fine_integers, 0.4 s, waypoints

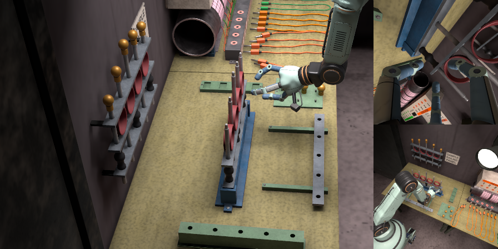R 516 -224 160, 87 -19 -46, 48 10 87, 57, tips 0 -37 147, 32 18 147, -31 18 147. Base. Camera 385 1378 1319, 18 -76 -63, -98 -17 -8
51586,-22355,16003,15139,14908,7048,5714,0,-3685,14685,3170,1823,14685,-3130,1838,14713,0,0,0

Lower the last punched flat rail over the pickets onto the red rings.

46214,-20071,10492,18012,17285,3339,5695,0,-3629,14680,3231,1794,14634,-3136,1851,14706,6,5,0
